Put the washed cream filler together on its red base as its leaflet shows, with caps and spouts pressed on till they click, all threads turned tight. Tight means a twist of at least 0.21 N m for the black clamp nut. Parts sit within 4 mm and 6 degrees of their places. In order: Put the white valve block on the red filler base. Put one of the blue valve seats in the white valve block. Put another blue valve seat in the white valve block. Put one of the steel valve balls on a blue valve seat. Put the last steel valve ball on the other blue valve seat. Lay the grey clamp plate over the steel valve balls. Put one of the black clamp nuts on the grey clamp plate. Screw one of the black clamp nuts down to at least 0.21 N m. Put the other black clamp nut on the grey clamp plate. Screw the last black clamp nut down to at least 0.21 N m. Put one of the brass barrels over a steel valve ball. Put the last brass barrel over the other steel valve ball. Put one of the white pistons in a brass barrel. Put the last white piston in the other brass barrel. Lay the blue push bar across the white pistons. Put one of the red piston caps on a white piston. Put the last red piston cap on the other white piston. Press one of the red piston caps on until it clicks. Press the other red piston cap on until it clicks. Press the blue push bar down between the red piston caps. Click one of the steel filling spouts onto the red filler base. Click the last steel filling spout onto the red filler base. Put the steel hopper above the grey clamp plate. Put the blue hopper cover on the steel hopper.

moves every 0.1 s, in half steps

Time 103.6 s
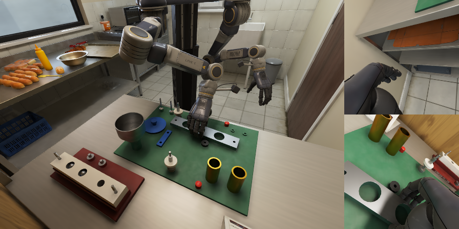C539 R527618367500600500453500412049t516515625i521579625m504579625r487578621l473575609e470534381 L610623432498600509475491596096t515512623i521394624m504394625r487393622l472396602e563596510

R497418501e483446502
R495406502e478444504
R489406503e476448507
R485406503e469446511
R478408502e460446515
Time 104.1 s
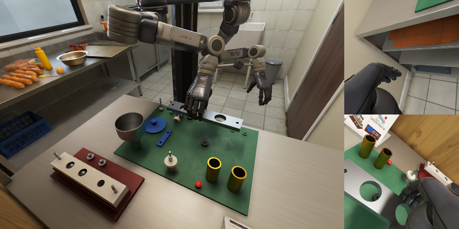C539 R524592367500600500453500412049t516515625i521579625m504579626r487578621l473575609e464520383 L610624432498600509475491596096t515512623i521394624m504394625r487393622l472396602e563596511

R468410501500498500500e452446522
R456414501e444448529
R442422503e427472534
R428432502e413512535
R413450501e402536543
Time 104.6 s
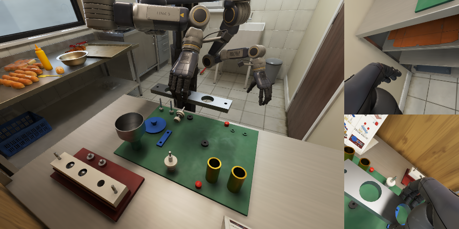C539 R511573367500600500454500411049t516515625i521579625m504579625r487578621l473575609e446512391 L610623432498600509475491596096t515512623i521394624m504394625r487393622l472396602e563596511

R402466500500498500500e398532559
R394482498e399516578
R393494497e403508591
R395498489e415512595
R395498480500498500500e429512598
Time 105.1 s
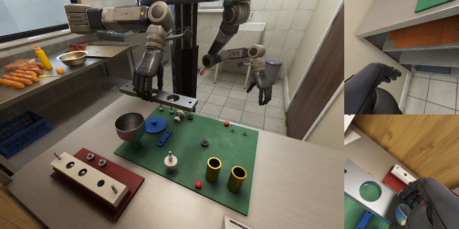C539 R480570365500600500455500411049t516515625i521579625m504579625r487578621l473575609e420517412 L610623432498600509475491596096t515512623i521394624m504394625r487393622l472396602e563596510

R398498470e443526590
R401500460e458530575
R407498450e473524554
R411498441e483516536
R421498432497498501500e495512513
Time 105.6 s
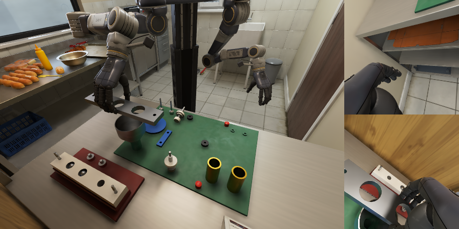C539 R453571351501600500456500410049t516515625i521579625m504579625r487578621l473575609e409524430 L610623432498600509475491596096t515512623i521394624m504394625r487393622l472396602e563596511

R426498426e503508495
R433498421t499521496m500493498r501498500e505510482
R439500419500498500500e513510468 Le500496500
R443510420e514510465
R446520423e518520458
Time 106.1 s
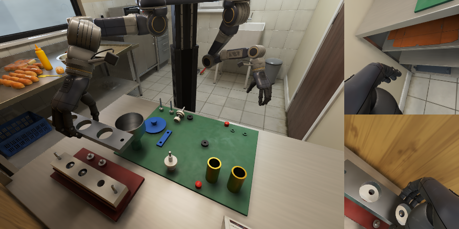C539 R435574329501600501457501410049t515515624i521579625m504579625r488579621l473575609e411527425 L610624432498600509475491596096t515512623i521394624m504394625r487393622l472396602e563596510

R453532431e519522460
R461546442e519526465
R476560460497498501500e515534476
R488562475e512534482
R499550490e508526489
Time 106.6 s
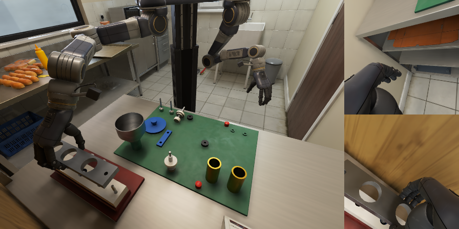C539 R425589317500600500458500409049t515515624i521579625m504579625r488579621l473575609e415535418 L610623432498600509475491596096t515512623i521394624m504394625r487393622l472396602e563596510

R504532500
R505510503
hold
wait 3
R504492502
R505492503
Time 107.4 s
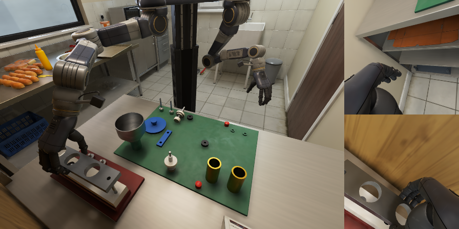C539 R426593316500600500458500409049t515515624i521579625m504579625r488579621l473575609e416537417 L610623432498600509475491596096t515512623i521394624m504394625r487393622l472396602e563596510

R505492503
hold
hold
hold
R501502503499502497500
R501510503t501521496m500493498
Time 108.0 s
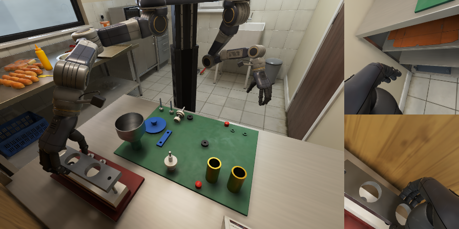C539 R426593316501600500457500410049t515515624i521579625m504579625r488579621l473575609e416538417 L610623432498600509475491596096t515512623i521394624m504394625r487393622l472396602e563596510

R500514504
R503514504500502500500
R503512504
R503508504
R501506503500500500500
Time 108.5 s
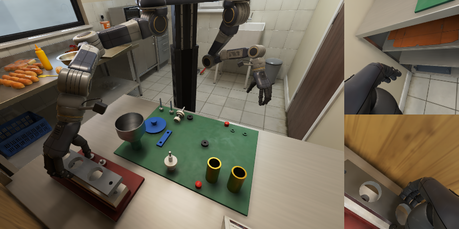C539 R426598316502600500456500410049t515515624i521579625m504579625r488579621l473575609e417540417 L610623432498600509475491596096t515512623i521394624m504394625r487393622l472396602e563596510

R501504503
hold
hold
hold
R503502504
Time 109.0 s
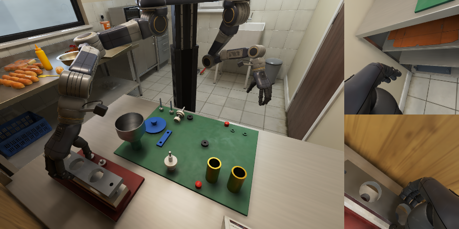C539 R426599316502600500456501410049t515515624i521579625m504579625r488579621l473575609e417541417 L610623432498600509475491596096t515512623i521394624m504394625r487393622l472396602e563596510

R503510504
R501520503
R501524503e505508496
R501518503
R503512504t501516497i500492499m500495499r500498500
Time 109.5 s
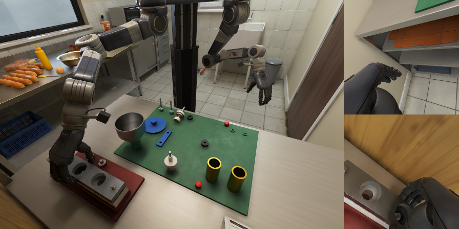C539 R426605316502600500456501410049t515515624i521579625m504579625r488579621l473575609e417544417 L610623432498600509475491596096t515512623i521394624m504394625r487393622l472396602e563596510

R503504504t500505500i500497500m500498500r500499500
Rt500499500i500501500m500501500r500501500l500501500
Rt500498500i500502500m500502500r500502500l500503500
Rt500497500i500503500m500503500r500504500l500504500
Rt500496500i500504500m500504500r500505500l500505500
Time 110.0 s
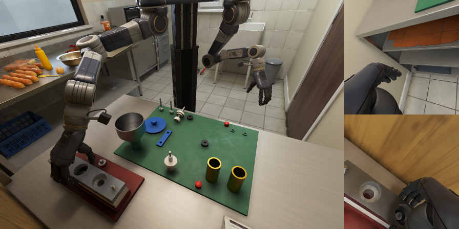C539 R426606316502600500456500410054t515512625i521581625m504581625r488581621l473578609e418544417 L610623432498600509475491596096t515512623i521394624m504394625r487393622l472396602e563596511

Rt500491500i500508500m500508500r500509500l500514499
Rt500493500l500512499
hold
hold
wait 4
R501500503
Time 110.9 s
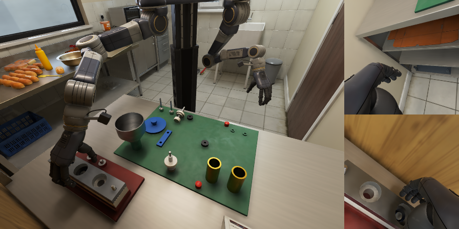C539 R426606316502600500456501410070t515504625i521589625m504589625r488590621l472591608e418544417 L610623432498600509475491596096t515512623i521394624m504394625r487393622l472396602e563596511

hold
hold
hold
R501486503
R501474503
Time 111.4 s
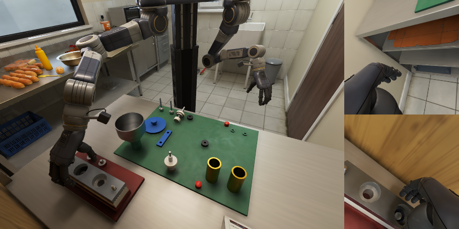C539 R426605316502600500456501410070t515504625i521589625m504589625r488590621l472591608e417544417 L610623432498600509475491596096t515512623i521394624m504394625r487393622l472396602e563596511

R501470503
R501472503
R501482503
hold
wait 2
Rt500498500i500503500m500501500r500499500
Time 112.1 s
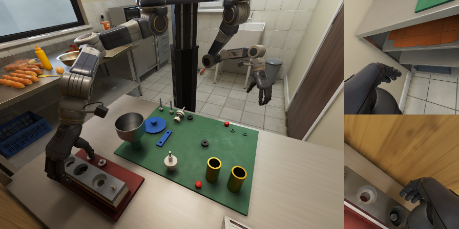C539 R426600317502600500456501410070t515504625i521589625m504589625r488590621l472591608e417542417 L610623432498600509475491596096t515512623i521394624m504394625r487393622l472396602e563596511

Rt500493500i501508500m501506500r500484496l501493502
Rt500488500i502513500m502512501r501458479l504469499
Rt500487498i502512499m502514500r502456459l507449479
Rt500491498i502508498m502511499r502470455l505458455
Ri501503499m501506499r501491468l502481458
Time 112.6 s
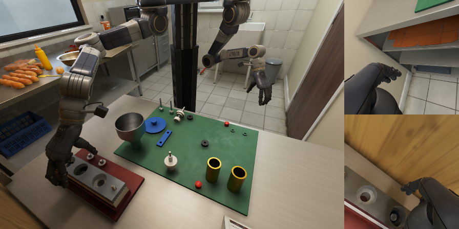C539 R426600317502600500456501410096t515489623i524603625m506605625r490540576l479537576e417542417 L610623432498600509475491596096t515512623i521394624m504394625r487393622l472396602e563596511

Rl499499474
Rr500500495l499503492
Rr500500498l500501496
Rr500500498
R504492502t500513502i500493501m500493500l501500498
R504480502t500518502i500488501m500487500l501500499
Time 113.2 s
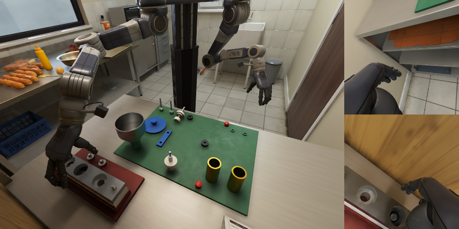C539 R426600317502600500456501410096t515491623i524604625m506605625r490540566l478539560e417542417 L610623432498600509475491596096t515512623i521394624m504394625r487393622l472396602e563596511

R512466502500498500500t500516501i500489500m500487500
R536454506500490500500t500511500i500494499m500488500e497474496
R563452509500484500500t500512500i500492499m500488500e498470495
R585462511500478500500t500508500i500489500m500488500e503480490
R601478511500474500500t500506500i500489500m500488500e509490484
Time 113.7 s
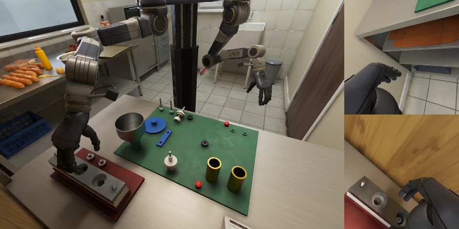C539 R436591317502600500464501407060t515512625i524588625m506585625r490540566l479539560e416536416 L610623432498600509475491596096t515512623i521394624m504394625r487393622l472396602e563596510

R605490511500472500500t500503500i500489500m500495500
R607498512500472500500i500495500m500496500
R607500517500472500500t500503500i500496500m500498500e517504477
R609502522500470500500e516502479
R606502527498470499500t500501500e516500479
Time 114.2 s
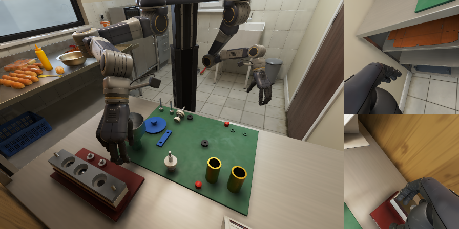C539 R467589321501600500493500400043t515518625i524576626m506576625r490540566l479539560e420536411 L610623432498600509475491596096t515512623i521394624m504394625r487393622l472396602e563596510

R604504531500470500500t500501500
R603502537499470502500
R602504543500470500500e521508477
R598504550500472500500e521500477
R594504553500472500500e520504479
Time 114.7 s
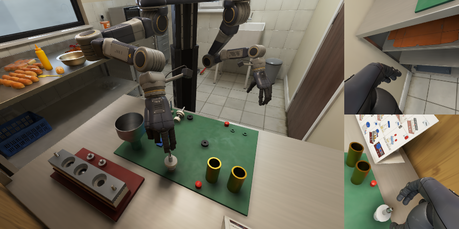C539 R495591332500600500521500402042t515518625i524575626m506576625r490540566l479539560e426537405 L610623432498600509475491596096t515512623i521394624m504394625r487393622l472396602e563596511

R591504558500472500500e523508478
R589510559500472500500e523506478
R584518559500474500500e526510477
R578530553500476500500e530520478
R567546545500478500500e531528480
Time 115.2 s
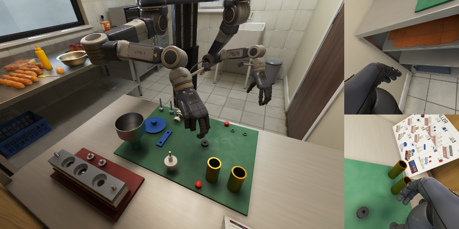C539 R519595347500600500545500411042t515518625i524575626m506576625r490540566l479539560e433540398 L610623432498600509475491596096t515512623i521394624m504394625r487393622l472396602e563596511

R553558537500482500500e528532486
R534568525500490500500
R517564514498494499500
R507548508
R499528502
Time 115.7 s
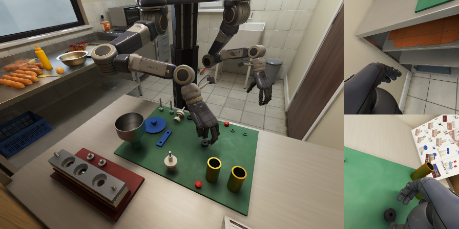C539 R527610352500600500554500416042t515518625i524575626m506576625r490540566l479539560e438550397 L610623432498600509475491596096t515512623i521394624m504394625r487393622l472396602e563596511

R497512501
hold
hold
R502504501
R502512501
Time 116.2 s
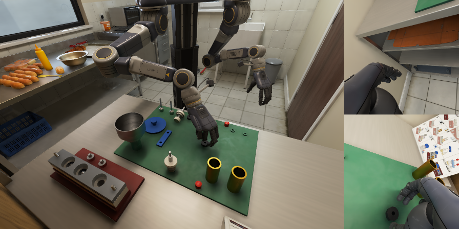C539 R527614352500600499553499415042t515518625i524575626m506576625r490540566l479539560e438552398 L610623432498600509475491596096t515512623i521394624m504394625r487393622l472396602e563596511

R502524501
R502530501e507510499
R501524503e505506498
R499514502e504508502
R499508502
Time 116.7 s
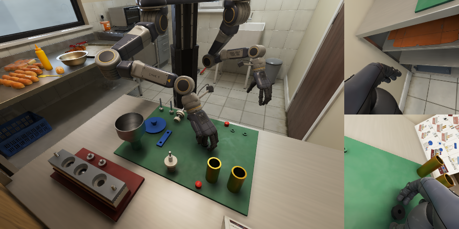C539 R527620352500600499553499415042t515518625i524575626m506576625r490540566l479539560e439554398 L610623432498600509475491596096t515512623i521394624m504394625r487393622l472396602e563596511

hold
hold
Rt500504500i500495500m500496500
Rt500512500i500488500m500488500
Rt500512500i500487500
Rt500502500i500498500m500499500
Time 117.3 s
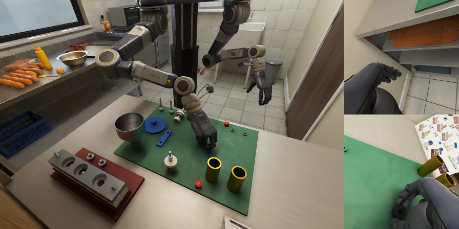C539 R527620352500600499553499415024t515527625i524565626m506566625r490540566l479539560e439555399 L610623432498600509475491596096t515512623i521394624m504394625r487393622l472396602e563596511

Rt501506498i499497499m500498499r500500499l500500499
Rt501512496i499496498m500496498r500500497l500500497
Rt501514496i499492498m500493498l501500497
Rt500512497m500493498r500500497
Rt500511497r500500497l501501498
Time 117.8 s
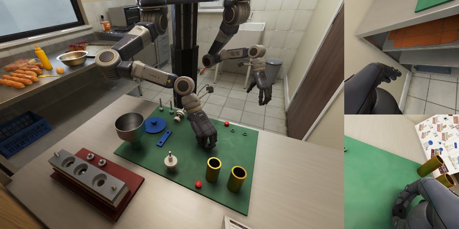C539 R527620352500600499553499415021t515529624i524565625m506567625r490540563l479539557e439555399 L610623432498600509475491596096t515512623i521394624m504394625r487393622l472396602e563596511

Rl501500498
Rr500500497l500500498
Rr500501497l500500498
hold
Rr500501498l500501498
R497500501
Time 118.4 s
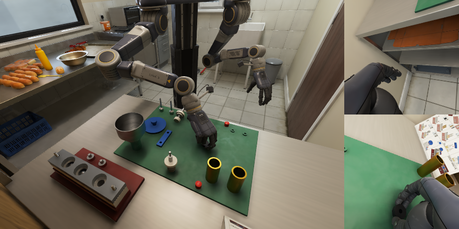C539 R527620352500600499553499415021t515529624i524564625m506566625r490541558l478540553e439555399 L610623432498600509475491596096t515512623i521394624m504394625r487393622l472396602e563596511

hold
Ri499494498r500501499l500501498
hold
hold
R502484501r500501499
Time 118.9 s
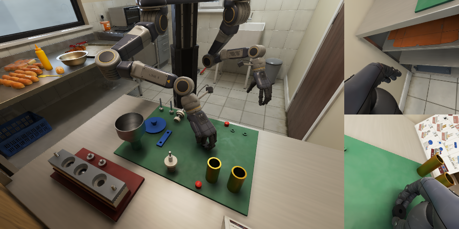C539 R527620352500600500553500415021t515529624i523564625m506566625r490542557l478541551e439555399 L610623432498600509475491596096t515512623i521394624m504394625r487393622l472396602e563596511

R502468501
R497444501
R491422495e487450491
R477414488500498500500
R466416479502496501500
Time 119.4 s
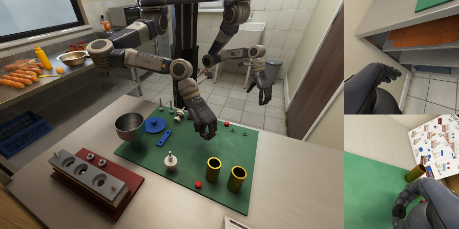C539 R525604350500600499554499416021t515529624i523564625m506566625r490542556l478541551e435545397 L610623432498600509475491596096t515512623i521394624m504394625r487393622l472396602e563596511

R450426466500494500500
R435440456500492500500
R422458447500492500500e465468527
R417472444500492500500
R414486440497490501500
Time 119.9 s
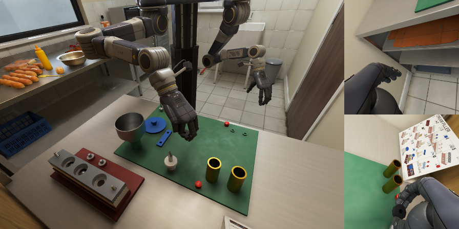C539 R504590336500600499560499420021t515529624i523564625m506566625r490542556l478541551e426536404 L610623432498600509475491596096t515512623i521394624m504394625r487393622l472396602e563596511

R411498438497490501500
R410502440499490502500e491516513
R410502440499490502500e497512505
R411500438497490501500e506516497
R411500438497490501500e516518488
